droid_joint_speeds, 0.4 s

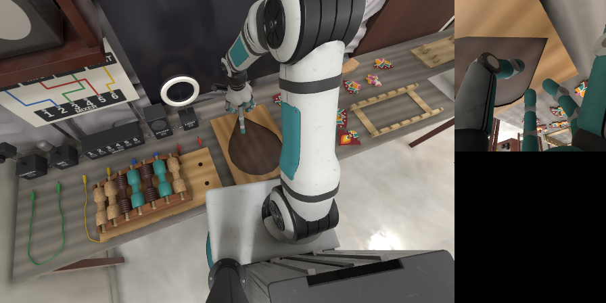R joints -8 27 116 -14 38 98, 534 33 134, 3 -15 -99, 20 -97 15, 36, tips 0 -26 147, 113 -37 129, 15 21 147, -15 21 147, -113 -37 129. Torso joints 679. Base. Camera 3 178 844, 43 -7 -90, -16 -99 0

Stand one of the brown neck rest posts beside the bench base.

[0.00, 0.00, 0.00, 0.00, 0.00, -0.01, 0.78, 0.000, 0.000, 0.000, 0.000, 0.000, 0.000, 0.000, 0.000, 0.000, 0.000, 0.000, 0.000, 0.000, 0.000, 0.000, 0.000, 0.005, -0.027, 0.000]
